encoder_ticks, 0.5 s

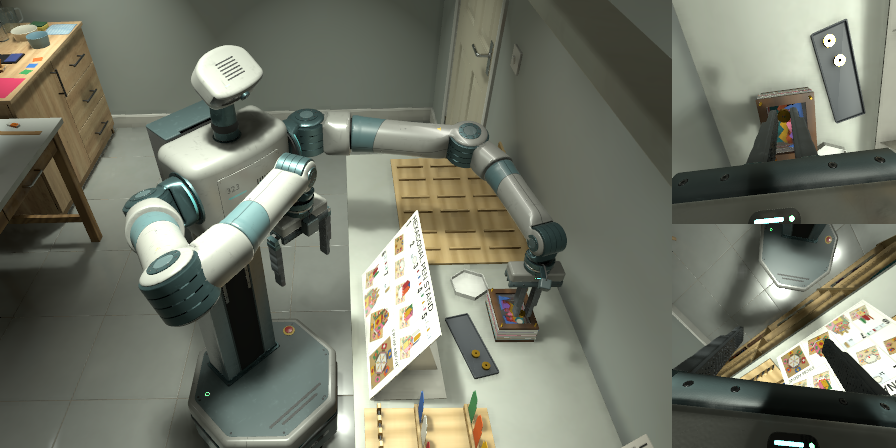R joints 113 22 -83 132 -64 88 -69, 359 -44 337, 0 0 -100, 0 100 0, 128. L joints 90 41 -102 68 95 -79 161, 729 377 104, -1 -1 -100, -71 -71 1, 20. Torso joints 741. Base. Camera 1036 -586 1227, -54 52 -67, 71 71 -3
3330,2300,1108,3551,1321,3044,1261,128,3073,2514,885,2820,3131,1152,3885,20,741,0,0,2048

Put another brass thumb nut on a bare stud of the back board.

3331,2300,1108,3552,1321,3044,1261,128,3059,2491,892,2720,3133,1149,3943,17,741,0,0,2048
